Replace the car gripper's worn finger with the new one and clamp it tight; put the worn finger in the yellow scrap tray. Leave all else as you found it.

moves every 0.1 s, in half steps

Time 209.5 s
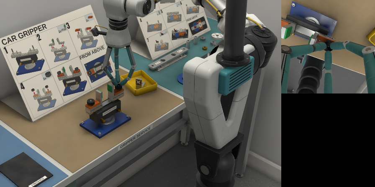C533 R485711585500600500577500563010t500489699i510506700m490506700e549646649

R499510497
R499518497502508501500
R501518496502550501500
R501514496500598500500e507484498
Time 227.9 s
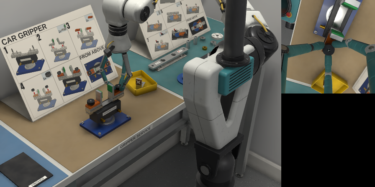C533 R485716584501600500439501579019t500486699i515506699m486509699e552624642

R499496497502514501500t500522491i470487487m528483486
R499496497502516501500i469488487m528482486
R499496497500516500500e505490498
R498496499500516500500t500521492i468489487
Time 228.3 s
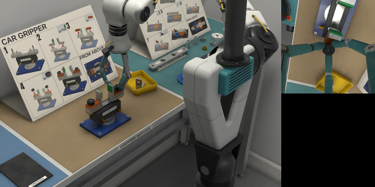C533 R485716584501600500446500584018t500486698i515505699m487510699e552623642

R498496499500514500500
R498498499500514500500i468491487m527480486
R498496499500516500500
R498496499500516500500i467492487m526479486
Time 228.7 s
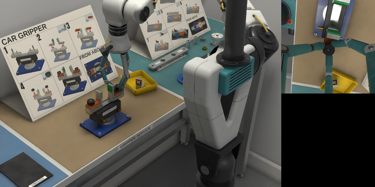C533 R485716584501600500453501588018t500486698i515505699m487510699e552622641

R498496499502516501500
R500496500502514501500i466493486m525478486
R501496498500512500500
R501496498500510500500
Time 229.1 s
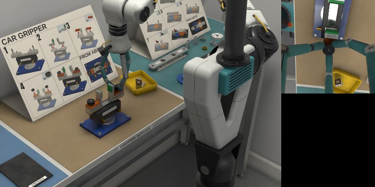C533 R485716584501600500460500592018t500486698i515506699m487510699e553621641

R498496499500508500500m524477486
R501496498500506500500
R499496497500506500500
R501498498500506500500i467493486m524476486
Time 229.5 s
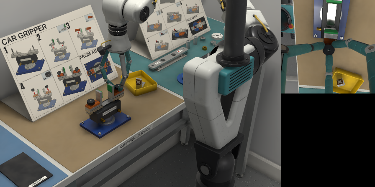C533 R485716584501600500463501593018t500486698i514507699m487510699e553621641

R501496498500506500500
R501496498502506501500
R501496498502506501500
R501498498500506500500
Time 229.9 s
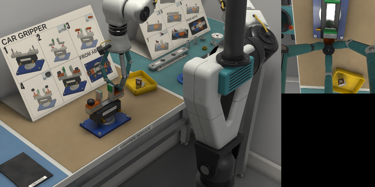C533 R485716584501600500466500594018t500486698i514508699m487509699e553621641

R501498498500506500500
R501498498500506500500
R501496498500506500500
R499496497500506500500i468490487m524476486
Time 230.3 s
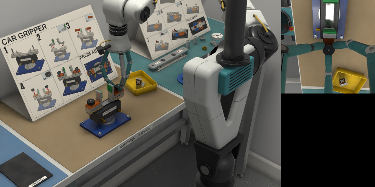C533 R485716584500600500468500595018t500486698i513509699m487509699e553620641

R501496498500506500500
R501498498500506500500
R501498498500506500500
R501498498500508500500
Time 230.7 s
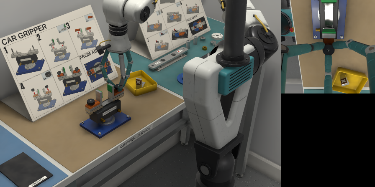C533 R485716585500600500471501596018t500486698i513508699m486508699e553620641

R501496498500510500500
R499496497500514500500
R499498497500516500500
R501498498502516501500
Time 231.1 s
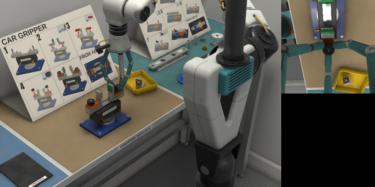C533 R485716584500600499476501597018t500486698i513508699m486508699e553620641

R501498498502516501500
R501496498501516498500i468489487
R499496497501516498500
R499498497500516500500
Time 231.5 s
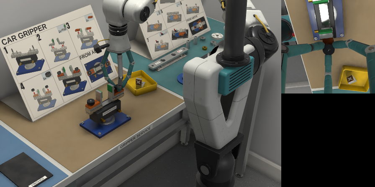C533 R485716585501600500485500599018t500486698i514508699m486508699e553619640

R501498498500516500500
R501496498500516500500
R501498498500516500500
R499498497500516500500
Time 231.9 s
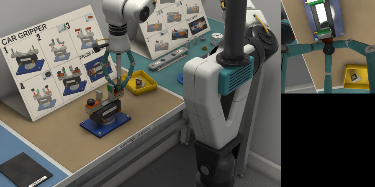C533 R485716585501600500494500600018t500486698i514507699m487508699e553619640

R499498497500514500500
R499496497500510500500
R499496497500508500500
R501498498500506500500
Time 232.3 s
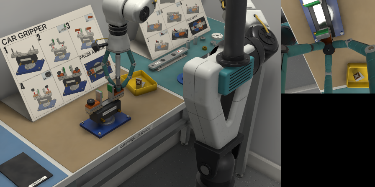C533 R485716584501600499500501600018t500486698i514507699m487509699e553618640

R501498498500500500500
hold
Rt500521493i466491486m524475486
hold
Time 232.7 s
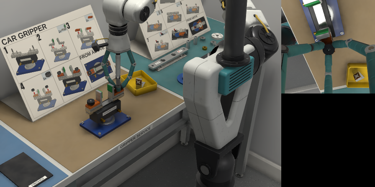C533 R485716585500600499499501600018t500485699i514507699m487508699e553618640

hold
Rt500520493i469489487m524479487
R500498496t500510497i484496495m511488495
Rt500499500i500501500m500499500
Ri501501500m499500500
Rt500499500m498500500
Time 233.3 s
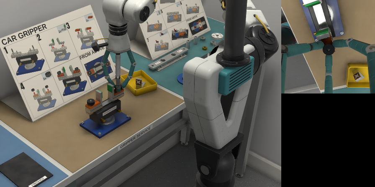C533 R485716584501600499500501600023t500483699i517508700m485510699e553618640

Rt500498500i501501500m498500500
Rt500497500i502502500m498500500
Rt500491500i507505500m492504500
Rt500490500i508506500m492504500
Ri505504500
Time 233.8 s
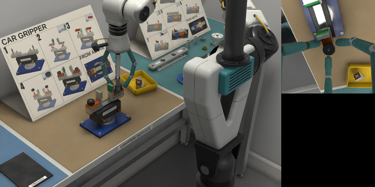C533 R485716584501600499500501600040t500474699i523512700m478513699e553618640

hold
hold
Rm499500500
R501484498
R501460498
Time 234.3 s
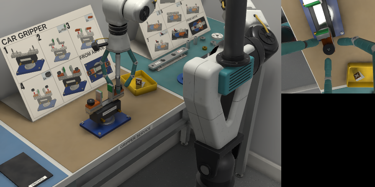C533 R485715585501600499500501600044t500472699i525514700m475514699e553618640

R502432501502492501500
R507414503502478501500
R512404509502458501500
R518400515500436500500
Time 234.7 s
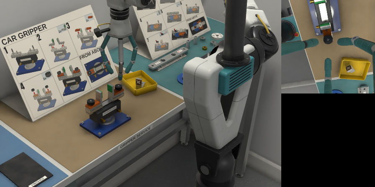C533 R486703585500600500489500599044t500472699i525514700m475514699e558615639

R521410518500430500500e540498513
R519424518500434500500e533500510
R513448511501454498500
R505470504
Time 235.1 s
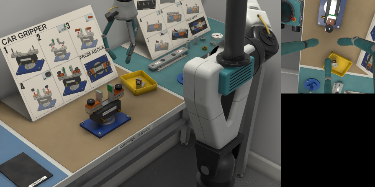C533 R489689589500600500452500588044t500472699i525514700m475514699e564614641

hold
hold
hold
hold
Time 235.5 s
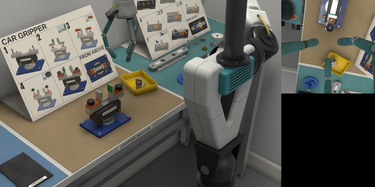C533 R489688589500600500450500587044t500472699i525514700m475514699e564614641

hold
hold
hold
hold
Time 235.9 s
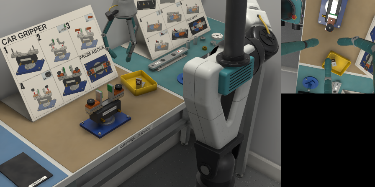C533 R489688589500600500450500587044t500472699i525514700m475514699e564614641

hold
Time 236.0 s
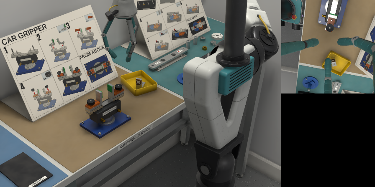C533 R489688589500600500450500587044t500472699i525514700m475514699e564614641

hold
R501498496
done
